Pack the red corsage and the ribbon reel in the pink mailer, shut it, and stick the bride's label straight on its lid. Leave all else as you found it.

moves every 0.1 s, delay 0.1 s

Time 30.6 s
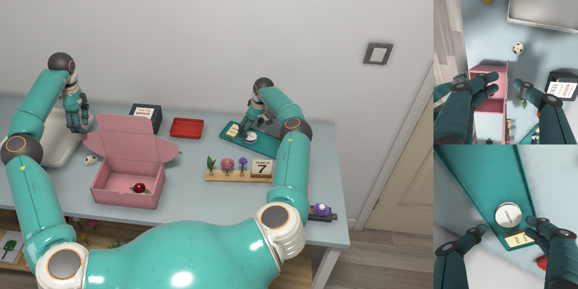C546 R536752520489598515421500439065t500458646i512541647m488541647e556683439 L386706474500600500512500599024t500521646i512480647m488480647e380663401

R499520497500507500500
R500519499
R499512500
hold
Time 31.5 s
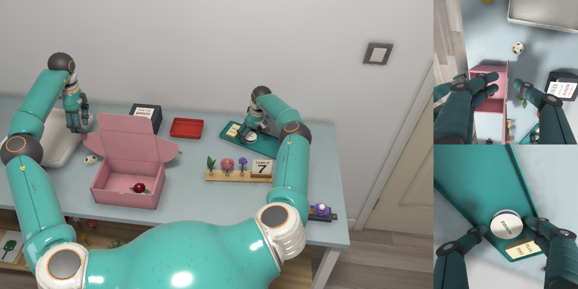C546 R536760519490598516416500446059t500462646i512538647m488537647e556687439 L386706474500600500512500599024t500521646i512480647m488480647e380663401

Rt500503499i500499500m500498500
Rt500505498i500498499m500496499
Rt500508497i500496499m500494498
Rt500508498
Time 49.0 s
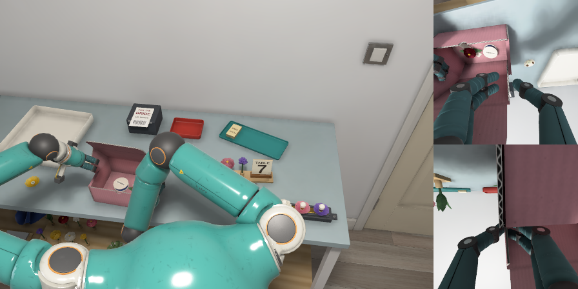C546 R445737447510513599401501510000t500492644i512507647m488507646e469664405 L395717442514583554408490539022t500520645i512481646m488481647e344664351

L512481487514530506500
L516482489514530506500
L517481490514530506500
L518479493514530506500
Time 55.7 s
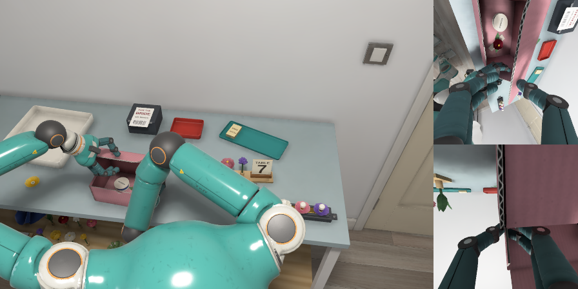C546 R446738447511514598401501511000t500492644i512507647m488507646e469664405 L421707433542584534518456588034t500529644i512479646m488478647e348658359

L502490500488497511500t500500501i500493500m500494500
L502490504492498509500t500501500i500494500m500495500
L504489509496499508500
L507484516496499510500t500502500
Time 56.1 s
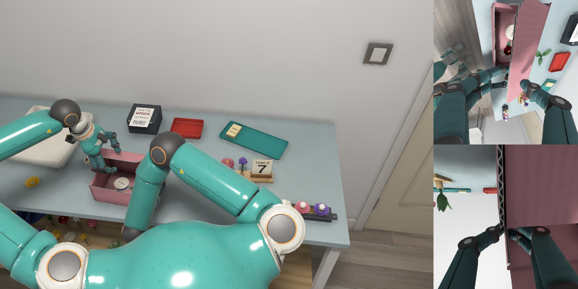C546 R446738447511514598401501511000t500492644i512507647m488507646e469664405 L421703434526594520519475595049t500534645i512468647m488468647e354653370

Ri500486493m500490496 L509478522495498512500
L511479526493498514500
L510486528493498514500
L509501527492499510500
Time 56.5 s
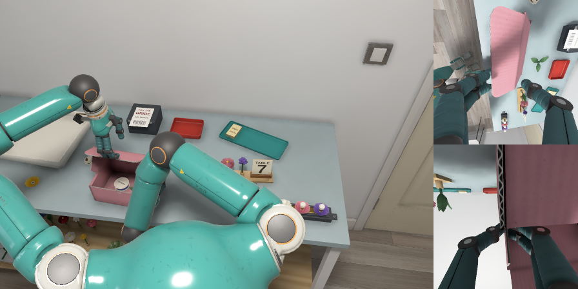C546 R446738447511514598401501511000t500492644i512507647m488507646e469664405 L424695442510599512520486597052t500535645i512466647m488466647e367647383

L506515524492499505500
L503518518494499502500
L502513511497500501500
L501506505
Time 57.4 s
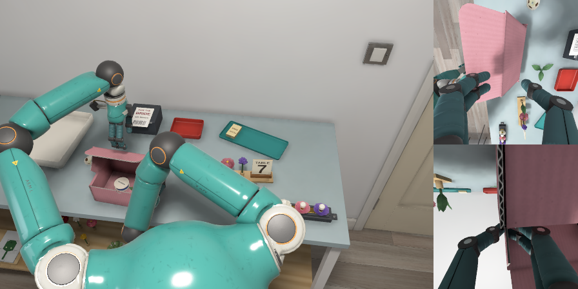C546 R446738447511514598401501511000t500492644i512507647m488507646e469664405 L426700453500600500520500598052t500535645i512466647m488466647e381649396

L498515486501501499500e487501492
L497520485
L497521487501501500500
L498523491
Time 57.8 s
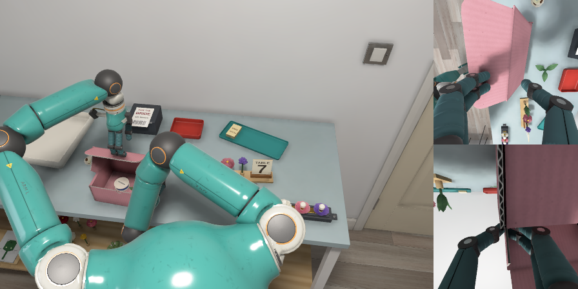C546 R446738447511514598401501511000t500492644i512507647m488507646e469664405 L426705449501600501520499598052t500535645i512466647m488466647e377650394

L499525495501500500500
L499525500
L500526504501500499500
L501523507m500498500
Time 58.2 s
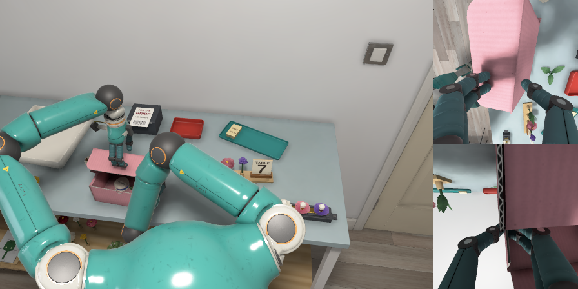C546 R446738447510514598401501510000t500492644i512507647m488507646e469664405 L425715447500600503521497598052t500535645i512466647m488467646e373654393

L502519509501500500500m500498500
L502515510
L502513510501500500500
L502508507m500500501
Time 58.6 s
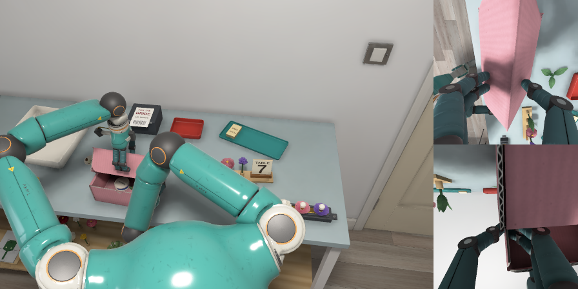C546 R446738447511514598401501511000t500492644i512507647m488507646e469664405 L426722450501600503521497598053t500536645i512465647m488465646e374658396

L501504504
Li500501500
hold
hold
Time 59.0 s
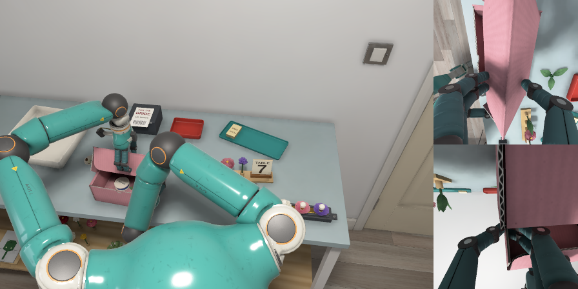C546 R446738447511514598401501511000t500492644i512507647m488507646e469664405 L426724451501600504521496598054t500536645i512465647m488464647e375659397

Rt500514493m500491496 Lt500499500
Rt500513494i500487494 Lt500494499i500504499m500505499
Rt500512494m500492497
Ri500488494 Lt500494499i500505500m500505499
Rt500506497i500494497m500496498 Li500505500m500505499
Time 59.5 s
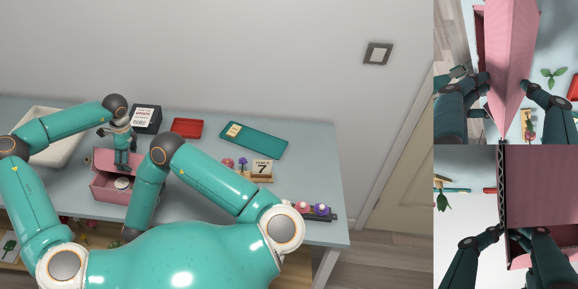C546 R446738447511514598401501511000t500492645i512507647m488507646e469664405 L427724452501600504521496598050t500533645i512466646m488465646e375659397

Rt500501500i500499500m500499500
Rt500499500i500501500m500501500
Rt500498500i500503500m500503500 Lm500504500
Rt500496500i500504500m500504500
Rt500494500i500507500m500506500
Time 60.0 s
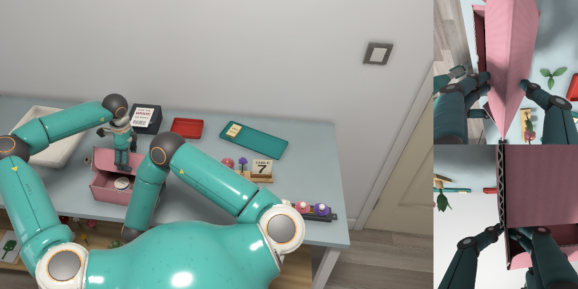C546 R446738447511514598401501511001t500490645i512509647m488508646e469664405 L427724452501600504521496598049t500533645i512467646m488466646e375659397

Ri500506500m500506500
Rt500497500m500504500 Lt500494500i500504500m500504500
hold
hold
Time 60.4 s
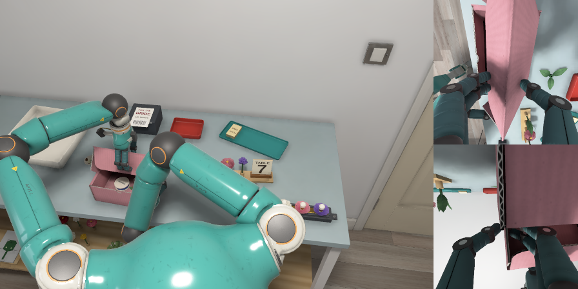C546 R446738447511514598401501511013t500484645i512515647m488514646e469664405 L427724452501600504521496598048t500532645i512468646m488467647e375659397

R499499492t500499500m500502500
R498497478 Lt500495499i500504499
R496494467497499499500t500495500i500505499m500505500 Lm500504499
R496490465492497497500e499483491
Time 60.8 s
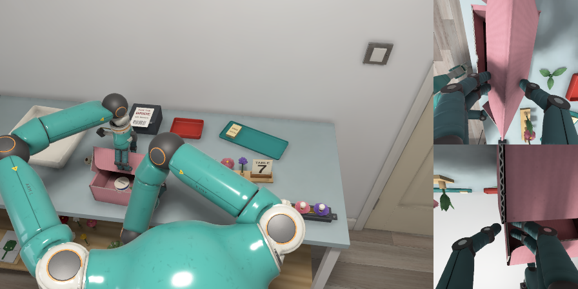C546 R445737443511514598401501511015t500484645i512515647m488516646e469664403 L427724452501600504521496598047t500532646i512468647m488467647e375659397

R492491470485495494500i500504500e506474497
R485497476476493491500
R496502484471492489500
R523504494469490488500
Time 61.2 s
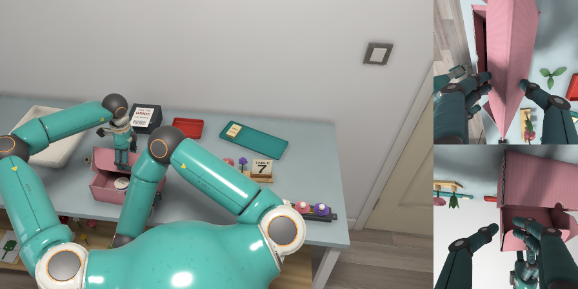C546 R441735429505535593401510502023t500479645i512520647m488519646e471655403 L427724452501600504521496598047t500532646i512468646m488468647e375659397

R546501501470489487500 L500503499503500500500m500503500
R554494505470488486500 L499506495507500499500
R550484507472488485500e583468529 L497508492509500498500
R543474509474489484500 L497509491510500497500
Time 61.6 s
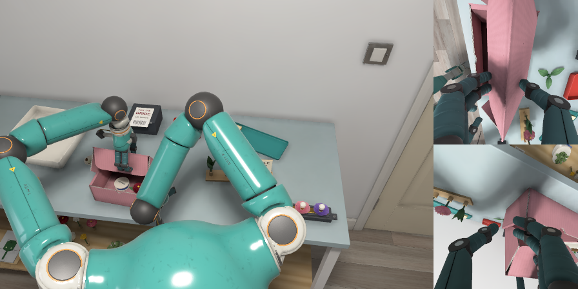C546 R456735428501572570406524477024t500479645i512520647m488520646e496642420 L426725451502600510521490597045t500531645i512469646m488468647e373659395

R530473508479491486500 L497509492510500497500
R515481506486494491500 L498509493509500498500
R506488504492497495500 L498508494507500498500t500496499m500502500
R503493503496499497500 L498506496504500498500t500497499i500502500m500501500
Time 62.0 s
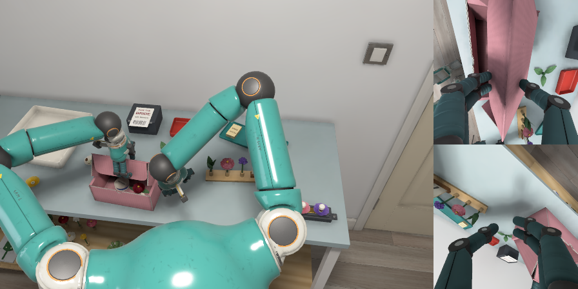C546 R469726430507589545415529456024t500479645i512520647m488520646e523633424 L426728448505597524520475595045t500531645i512469646m488469647e366659389

R501496502498500498500 L499504498502500499500
R500498501 L499503499501500500500t500496500
Lm500502500
Lt500495499
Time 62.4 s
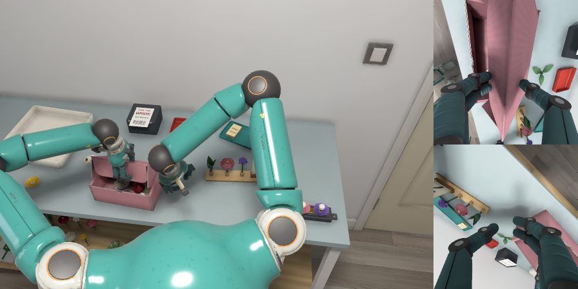C546 R470724430509591541417529453024t500479645i512520647m488520646e525633425 L426729447507596529520470593046t500532645i512469646m488468647e364660387

Li500503500
hold
Lm500502499
R500500500 L499504498503500500500
L498509495508500498500
L497513493512500497500
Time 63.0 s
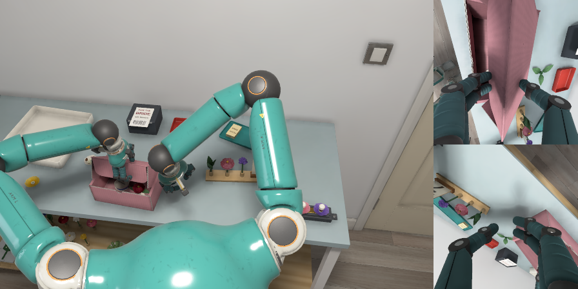C546 R470724430509591541417530453024t500479645i512520647m488520646e525633424 L426730447507595531520469593045t500531645i512469646m488469646e363660387

L496515492514500497500e487506486
L497515493514500497500e486508486
L498514494513500497500
L498511496510500497500m500502500
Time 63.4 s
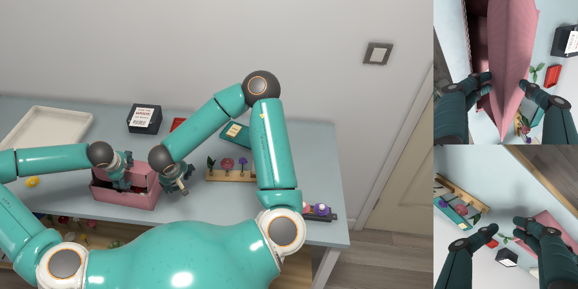C546 R470724430509591541417530453024t500479645i512520647m488520646e525633425 L425734444511587548519450585045t500531645i512469647m488469646e358663381

L499507498i500503499
L500504499
L500502500500500500500
hold
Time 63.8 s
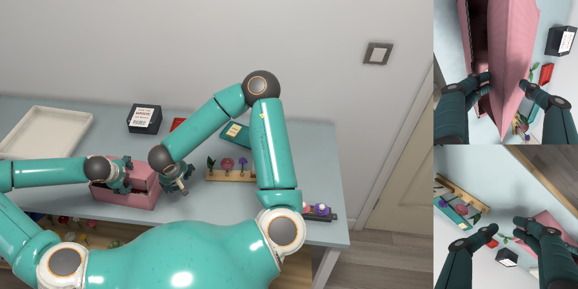C546 R470724430509591541417530453024t500479645i512520647m488520646e525633424 L425737443513582556517442580045t500531645i512469646m488469646e355667378

hold
L499500499493500502500t500498500i500501500m500501500
L498499498486501504500t500500499i500500501m500500501
L498498497483501504500t500501500i500498500m500498500
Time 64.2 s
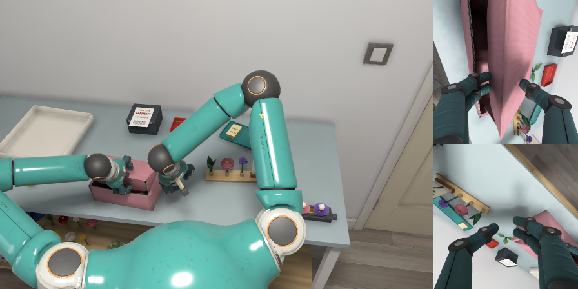C546 R470724430509591541417530453024t500479645i512520647m488520646e525633425 L424737443511585551519448583047t500532645i512468646m488468647e355666379

L499498497483501504500i500500499m500499500
L499501497483500504500t500499500i500499499m500499499
L499504497483500504500t500499500i500499500m500498500e516494516
L500506497483500504500t500503500i500495500m500495499
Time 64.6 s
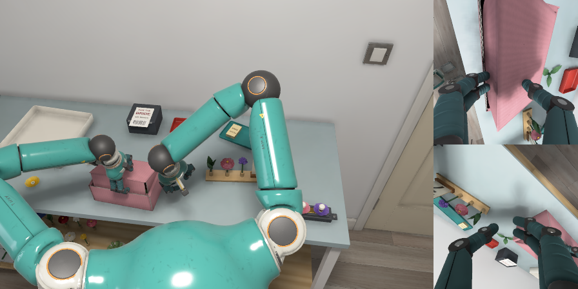C546 R470724430509591541417530453024t500479645i512520647m488520646e525633424 L424737441507596529522471593054t500537645i512465646m488465647e360662384

L500506498483500505500t500504500m500495500
L500507499483500505500t500504500m500497500
L500506500483500504500
L500505501483500504500t500503501
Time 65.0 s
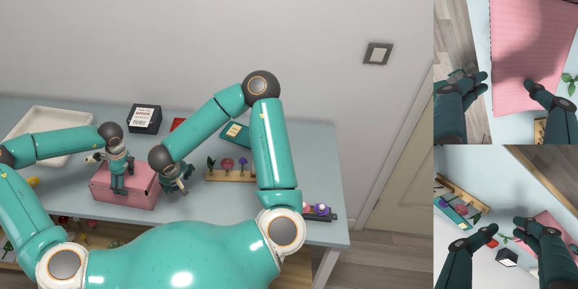C546 R470724430509591541417530453024t500479645i512520647m488520646e525633424 L424739440501600504523495597062t500540645i512461646m488461647e367661391

L501504501484500504500
L501504500490500503500
L500505499
hold
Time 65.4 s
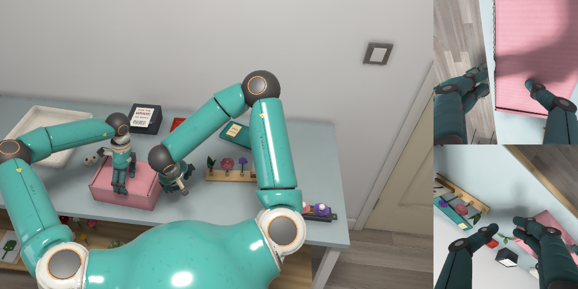C546 R470724431509591541417530453024t500479645i512520647m488520646e525633425 L424740440497599487523514596064t500542646i512461646m488461647e374664397

Lt500499500
hold
hold
L500493499t500498500
L500483499
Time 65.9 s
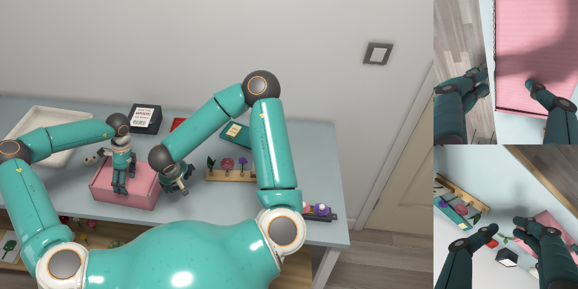C546 R470724430509591541417530453024t500479645i512520647m488520646e525633424 L424740439497599487523514596064t500542645i512461646m488461647e374664398

L500476501
L500478501
L500487500
L500494500
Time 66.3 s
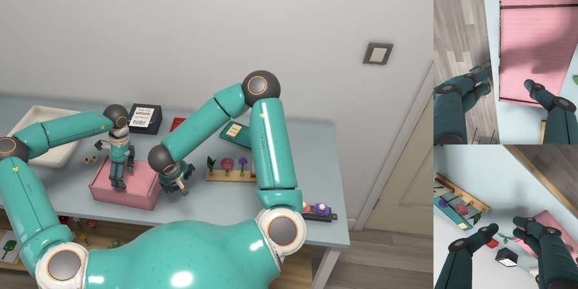C546 R470724430509591541417530453024t500479645i512520647m488520646e525633424 L424731439497599487523514596062t500541645i512461646m488461647e374660396

hold
hold
hold
B500502501
B501508503
